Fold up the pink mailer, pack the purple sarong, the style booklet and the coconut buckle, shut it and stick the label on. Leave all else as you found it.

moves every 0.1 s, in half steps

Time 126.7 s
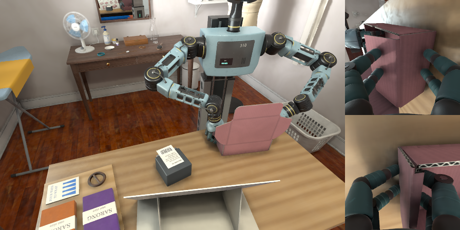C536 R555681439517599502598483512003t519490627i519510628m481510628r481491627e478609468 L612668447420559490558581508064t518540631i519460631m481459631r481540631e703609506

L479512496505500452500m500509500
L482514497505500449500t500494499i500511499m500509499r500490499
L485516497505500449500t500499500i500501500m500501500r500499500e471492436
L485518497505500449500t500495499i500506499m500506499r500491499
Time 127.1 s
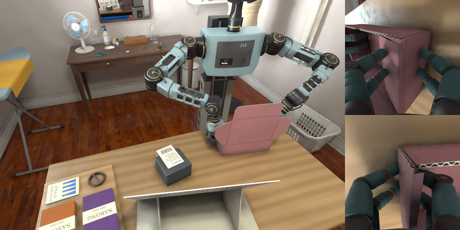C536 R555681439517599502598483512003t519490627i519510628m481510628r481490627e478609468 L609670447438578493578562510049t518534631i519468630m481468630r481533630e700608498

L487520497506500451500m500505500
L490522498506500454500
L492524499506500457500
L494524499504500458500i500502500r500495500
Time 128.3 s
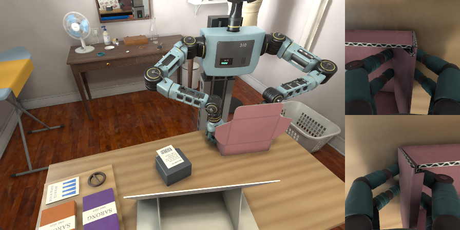C536 R555681439517599502598483512003t519490627i519510628m481510628r481491627e479609468 L610678446491600499599509513026t518522629i519480629m481480629r481522629e683608477

L504508502503500485500t500493499i500512497m500511497r500485496
L504508502503500485500t500494498i500512496m500512496r500486496
L504508502504500486500t500494498i500513496m500512496r500486496
L507508502502500496500t500494498i500513495m500513495r500485495
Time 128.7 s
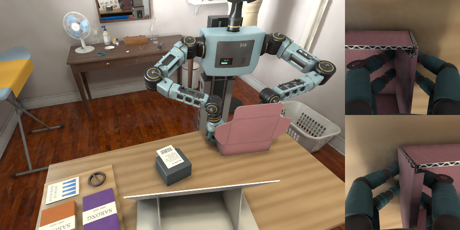C536 R555681439517599502598483512003t519490627i519510628m481510628r481491627e479609468 L610679446499600500599501513019t518518629i519483629m481483629r481518629e680608474

L507506502501502507500t500494498i500514495m500513495r500485495
L510506502498502517500t500494498i500514494m500514494r500485494e532496523
L510506502498502523500t500494498i500515493m500515493r500485494
L510506502499500524500i500517492m500516493r500485494
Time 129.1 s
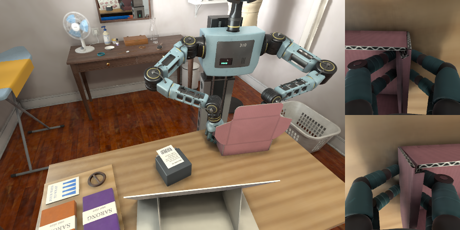C536 R555681439517599502598483512003t519490627i519510628m481510628r481491627e479609468 L611679446494600499599506513014t518515627i519484629m481484629r481514627e683608477

L510504502499500524500i500518491m500517492r500485494
Lt500495499i500519491m500518492
Li500520490m500519491r500485495
Lt500495498i500521489m500521489r500486494
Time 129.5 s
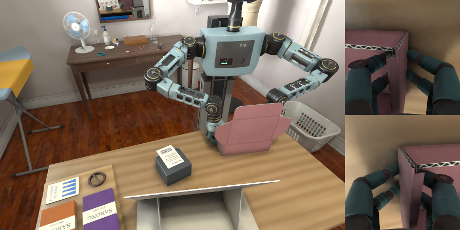C536 R555681439517599502598483512003t519490627i519510628m481510628r481491627e478609468 L612680447484599498598516513010t518512627i519486628m481485629r481511626e688608481

L503500503500502503500t500495498i500522488r500485494
Li500522488m500522488
hold
L501500502
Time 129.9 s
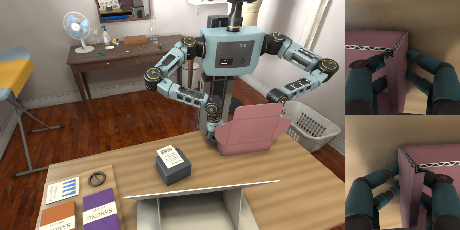C536 R555681439517599502598483512003t519490627i519510628m481510628r481491627e478609468 L612680447483599497598517513009t518511626i519487628m481487628r481511626e688608481

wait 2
Rt500509496i500481490m500480489r500518491 Lt500497499i500519490m500518490r500487495
Rt500504498i500492496m500491496r500508497 Lt500500501i500514493m500514493r500492498
Rt500499500i500501500m500501500r500499500 Lt500502501i500512494m500511494r500495499
Rt500497500i500503500m500503500r500497500 Lt500503502i500511495m500510495r500497501
Rt500495500i500504500m500504500r500495500 Lt500503501i500510495m500509496r500498501
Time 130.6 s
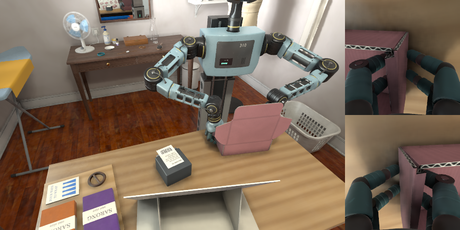C536 R555682439517599502598483512007t519489627i519512628m481512628r481489627e479609468 L612680446483599498598517513011t518514628i519487628m481487628r481512627e688608481

Rt500483503i500516502m500516502r500483503 Li500508496m500507497
Rt500478504i500520503m500520503r500478504 Li500506497m500505498r500496499
Rt500475504m500519502r500475504 Li500504498m500504498
Rt499476503i500508501m500509501r500475503 Li500503498m500503498
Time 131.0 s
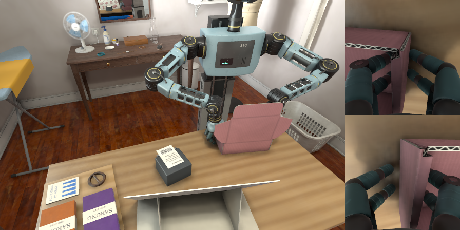C536 R556681439517599502598483513036t519477628i519529631m481529631r481478629e479609468 L613680447483599498598517513012t518516628i519488627m481487628r481514629e688608481

Rt499478502m500502500r500477502 Li500502499r500496499
Rt499481502r500480502
Rt500484502r500482502 Lt500500501r500497499
Rt500495502i500498500m500498500r500495502 L497500500
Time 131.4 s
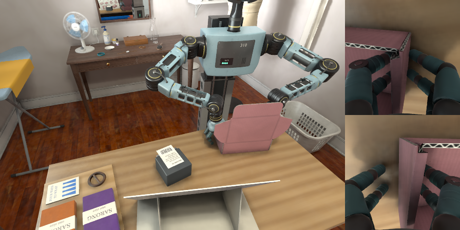C536 R557680439516599502598484513049t518466630i519531631m481532631r481467630e479609468 L613680447483598498598517512013t518517629i519487627m481486628r481514628e688608481

Rt500504501i500492499m500492499r500508500
Rt500510499i500485497m500486497r500516498 Lt500499499
Rt500511499i500484497m500484497r500517497 Lm500503499
Rt500506500i500493499m500493499r500510499 Lt500493498i500509498m500510498r500490498
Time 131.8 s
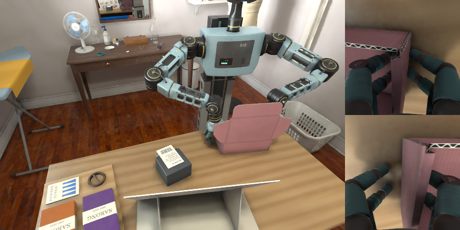C536 R555681438515599502598485512030t518473629i519520629m481521629r481478629e479609468 L612680447483599498598517512013t518517629i519487627m481486628r481514628e688608481

Rt500497502i500510502m500510502r500492502
Rt500493503i500516503m500514503r500487503 Lm500510497
Rt500492503i500514502
R503512503t500492503i500506501r500490502
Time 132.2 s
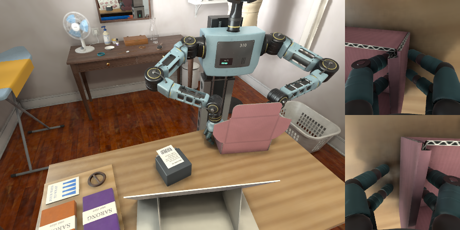C536 R555681439515599503598485513042t518472630i519530631m481529631r481475630e479609468 L612680447483598498598517512009t518514629i519489628m481488629r481512629e688608481

R500490503498500501500i500501500m500502500r500490501 Li500507497
R500462503498500510500t501493502r500491501
R501434502497500515500r500492501
R504412502497500518500t500504500i500496500m500496500r500503500
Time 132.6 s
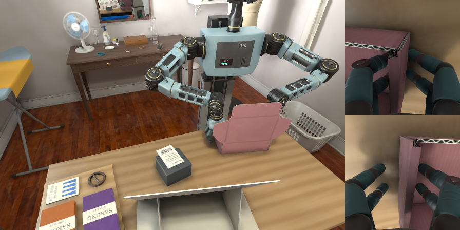C536 R555676439511599502599489513050t519465632i519531631m481531631r481466631e480608466 L612680446483599498598517512008t518514629i519490628m481488629r481512629e688608481

R508408501497500515500t500512499i500488500m500488500r500512500
R512408498t500513499i500488500
R525418493501500494500t500515499i500487500m500488500r500513500
R541430487502500477500t500507499i500494499m500495500r500512499
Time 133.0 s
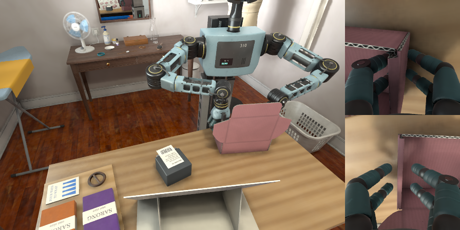C536 R557661438505600501599495513026t519478632i519520631m481520631r481477632e482603463 L612680446483599498598517512008t518514629i519489628m481488629r481512629e688608481

R569452483504500471500t500506500i500494500m500495500r500506500
R594474480504500471500t500502500i500499500m500499500r500503500e546504471
R614494479504500476500t500504499i500494498m500494498r500504498
R624504479502500477500t500503500i500498500m500498500r500503500
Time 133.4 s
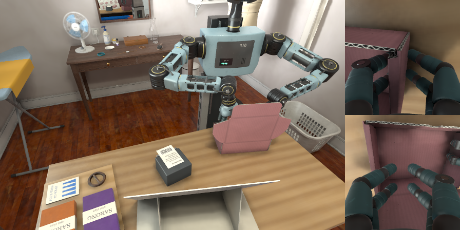C536 R571655435521598503597479512015t519484631i519515631m481516631r481484631e488603459 L612680447483599498598517512008t518514629i519489628m481488629r481512629e688608481

R626508480501500479500t500504498i500494498m500495498r500506498
R627510482501500479500t500507498i500490497m500491497r500511497
R627512482501500479500t500500501i500501501m500500501r500500501
R627514482501500479500t500498501r500497501
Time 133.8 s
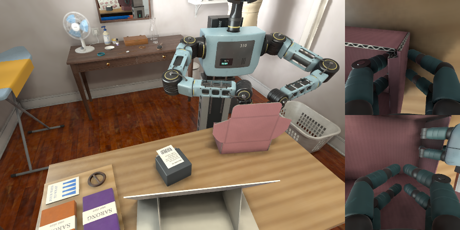C536 R592657431531595505594468512002t519490630i519508629m481509629r481491629e503607454 L612680446483599498598517512008t518514629i519490628m481488629r481512629e688608481

R610522483500500482500i500506502m500505502
R590532486499500486500e572520493
R558530492
R529520497498502494500
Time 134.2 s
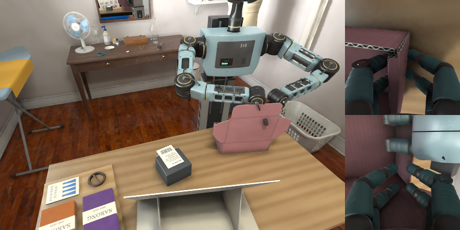C536 R609661428539592506591461512011t519486631i519514631m481514631r481486631e515610452 L613680446483599498598517512008t518514629i519490628m481488629r481511629e688608481

R510508500 Lr500493497
hold
hold
hold
hold
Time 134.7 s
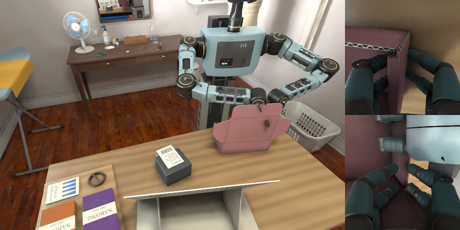C536 R610662428540591505591460512011t519486631i519514631m481514631r481486631e516611452 L613680446483598498598517512008t518514629i519490628m481488629r481511629e688608481

hold
R495500504 L498500504
R494500505
hold
hold
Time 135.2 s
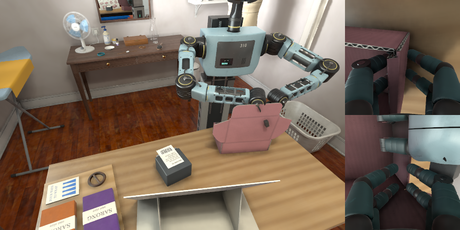C536 R609662428540591505591460512011t519486631i519514631m481514631r481486631e515611452 L612680447483598498598517512008t518514629i519490628m481488629r481511629e688608481

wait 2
R498502501500502500500 Lt500495498i500509496m500511495r500491496
R498504501500504500500 Lm500512495r500490496
R500506503500506500500
R498506504500506500500 Lm500511495
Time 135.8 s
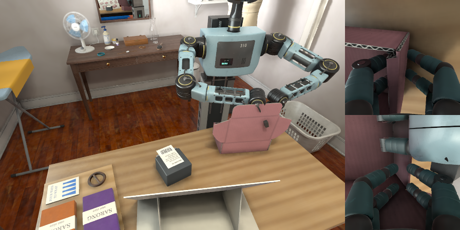C536 R609663428540591505591460510011t519486631i519514631m481514631r481486631e515611452 L612680447483599498598517512007t518513628i519490628m481489628r481511628e688608481

R498508504500506500500
R495512504
R491518502 L498502501
R488524502 L498504501
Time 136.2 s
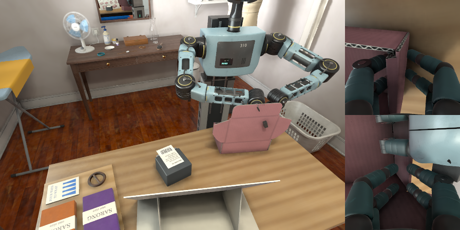C536 R609664429541591503591459508012t519486631i519515631m481515631r481486631e515612453 L613680447483599498598517512006t518513628i519491628m481489628r481511628e688608481

R486528501 L498508501t500495499
R486534501 L498510501
R486538501i500496500m500495500 L498512501
R486542501i500493500 L498512501
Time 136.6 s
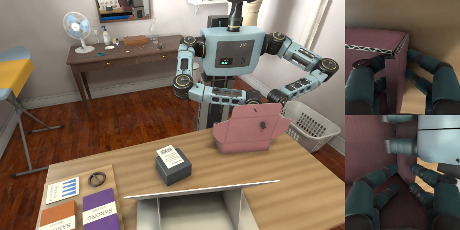C536 R608665429543590503590457508018t519486631i519520631m481520632r481486631e513613453 L613681447483599498598517512005t518512628i519491628m481489628r481510628e688608481

R487542500i500491500m500491499 L498512501
Ri500488499m500488498 Lr500492497
Ri500485498m500485497
Ri500482497m500482496
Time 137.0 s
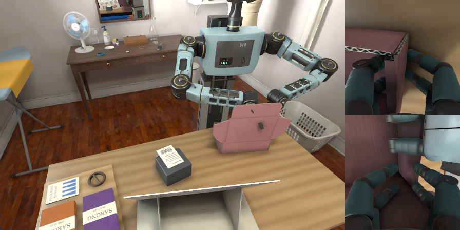C536 R606665428545589503589455508022t519486631i519524633m481524633r481486631e511613454 L613681447483599497598517512005t518512628i519491628m481489628r481510628e688609481

Ri500480496m500480495
Ri500478495m500478494
Ri500477495m500477494
Ri500475494m500475493
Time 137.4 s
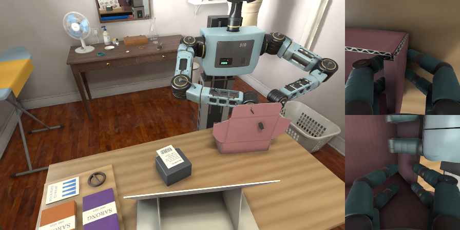C536 R607665428545589503589455508020t519486631i519523633m481523633r481486631e511614454 L613681447483599497598517512005t518512628i519491628m481489628r481510627e688609481

Ri500474493m500474492
Ri500474492m500474491
Ri500473492m500473491
Ri500473491m500473490
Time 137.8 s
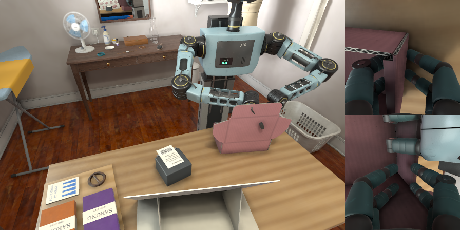C536 R607665429545589503589455508018t519486631i519520633m481520633r481486631e511614454 L613681447483598497598517512005t518512628i519490628m481489628r481509627e688609481

R491540502i500472490m500472489
Ri500471490m500472489
Ri500471489m500471488
Ri500470489m500471488 Li500509496r500493498
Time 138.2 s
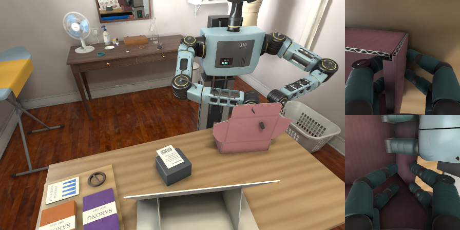C536 R608665429545589503589455508016t519486631i519518632m481518632r481486631e511613454 L613681447483598497598517512005t518512628i519490628m481489628r481509627e688609481

Ri500470488m500470487
R488534502i500470488 Lt500497499i500506497m500508496r500496499
R491510502i500470487m500471486 Lt500499500i500502499m500502499r500499500
R487486503501500514500i500470487m500472487 Lt500501500i500499500m500499500r500501500
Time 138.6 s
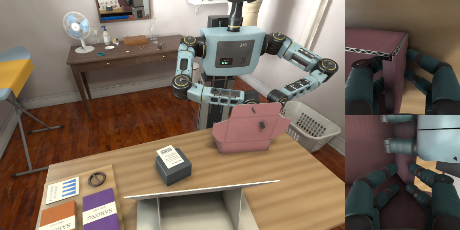C536 R607665429544590503589456507014t519486631i519517632m481504628r481486631e511613454 L613681447483598498598517512006t518512628i519490628m481488628r481509627e688609481

R462466510498500520500m500495498 L497506500t500504500i500497500m500497500r500504500
R433442519496500524500i500497499m500514507 Lt500506501i500494501m500495501r500506501
R399442531496500529500i500513505m500517508e442448498 Lt500519503i500482502m500483502r500519503
R389452531497500531500i500518507m500517507e440450502 Lt500523503i500483502m500483502r500523503
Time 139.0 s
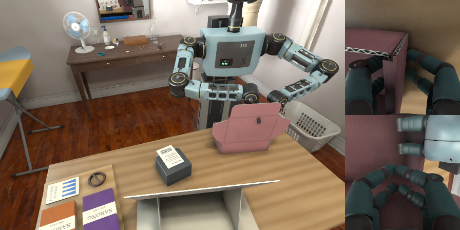C536 R598658431533594502594466507000t519485631i519499626m481503628r481485631e506608453 L612682447483598498598517512016t519515628i519483629m481482629r481514628e688609481

R418470523i500515505r500501500 Lt500525503i500486502m500487502r500525503
R455486511500498513500 Lt500522502r500523502
Lt500519502m500498500r500520501
R498500501m500501500 Lt500516501
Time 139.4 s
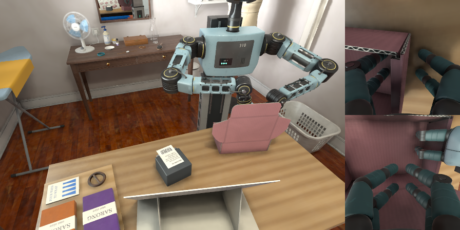C536 R587655434525597501597475508011t519486631i519513631m481513631r481486631e500604454 L611680447483599498598517512047t519533630i519470631m481469631r481532630e688609481

Lt500513501r500513501
R493500501501500504500t500493500i500508500m500508500r500493500 L505508503500500500500t500502501i500503500m500504500r500499501
R453498502499500514500t500481500i500520500m500519500r500481500 L505486503502502496500t500492500i500512498m500512498r500487500
R409496502497500525500t500477500i500524500m500523500r500477500 L504460502501504492500t500484498i500521494m500522494r500476496
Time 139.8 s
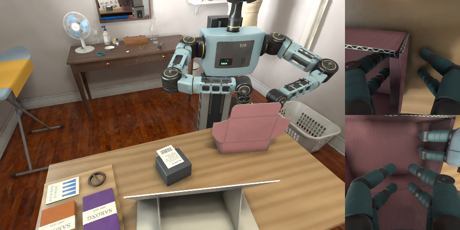C536 R585655433522597502597478508024t519479631i519520631m481520632r481480631e500603454 L612680447485599499598515512045t519533631i519472631m481473631r481533630e687608481

R376494503498500533500i500518500 L498432501500504487500t500481496i500524492m500524492r500472493
R359494504498500535500t500498500i500503500m500503500r500497500 L496418501500504484500t500503501i500490502m500490502r500505501
R354494501498500530500t500492500i500509500m500510500r500491500 L495416504502504483500m500482504
R354496495499500521500t500481500i500520500m500520500r500480500e418478549 L501418502502504483500t500505503i500490505m500490505r500508504
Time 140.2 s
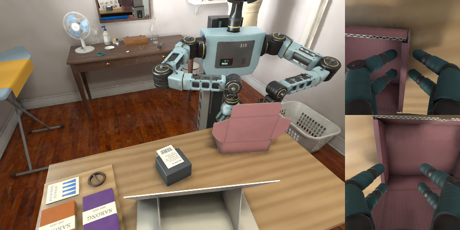C536 R564654433505600500600495508054t519465631i519535632m481535632r481465631e488600458 L612668447492600499599508510032t519527630i519479630m481478630r481523630e686604478

R356496491t500478500i500523500m500524500r500477500e411478562 L513422503504500492500t500494500i500506500m500506500r500493500
R355498489e412480572 L527428504503492503500t500495500i500504500m500504500r500496500
R355498489t500493500i500509499m500509499r500491499e414480581 L543434506503484516500t500497499i500505499m500505499r500496499
R355498489 L558440507502478524500t500499500i500498500m500498500r500502500
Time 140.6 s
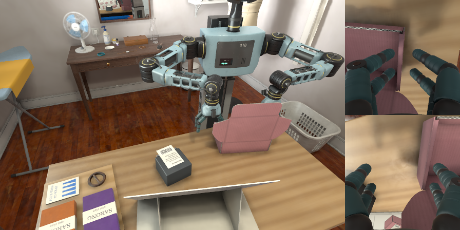C536 R540654431501600500600499508097t519443631i519556632m481557632r481444632e473596470 L616656447493600500599507513027t519523631i519480631m481480631r481521630e689598479

R356496488 L565444507503476529500
R355496487 L568448507503474529500r500501501
R355498484 L569452506504474530500r500501501
R355500484500502503500 L569458506504472530500
